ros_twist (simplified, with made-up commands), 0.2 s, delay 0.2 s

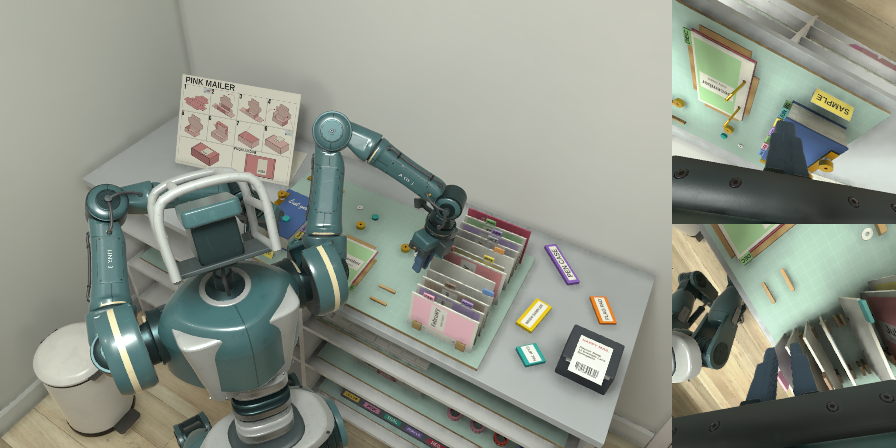R 14 -474 193, 9 19 -98, 20 -97 -17, 16. L 332 -222 147, 9 -41 -91, 76 62 -20, 0. Base. Camera -722 157 1233, 64 -34 -69, -47 -88 1

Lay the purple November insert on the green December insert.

right_twist: {linear: {x: -0.114, y: -0.043, z: -0.021}, angular: {x: -0.35, y: 0.10, z: 0.55}}
right_gripper: {position: 0.016}
left_twist: {linear: {x: 0.000, y: 0.000, z: 0.000}, angular: {x: 0.00, y: 0.00, z: 0.00}}
left_gripper: {position: 0.000}
cmd_vel: {linear: {x: 0.000, y: 0.000}, angular: {z: 0.00}}
